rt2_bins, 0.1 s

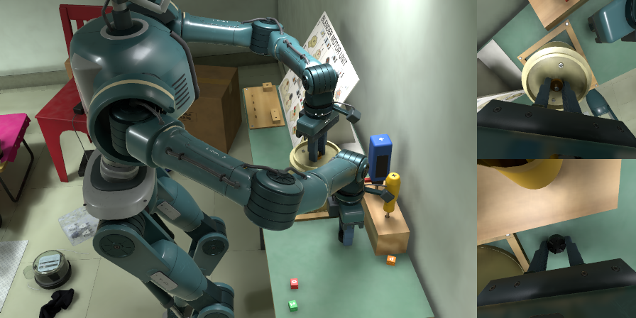R 475 -230 815, 1 -1 -100, -2 -100 1, 33. L 436 -70 938, 0 0 -100, -72 -69 0, 23. Base. Camera 217 -1039 1734, 2 78 -63, 99 -8 -7

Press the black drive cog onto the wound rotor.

0 128 128 128 128 128 128 255 128 128 128 128 128 128 167 128 128 128
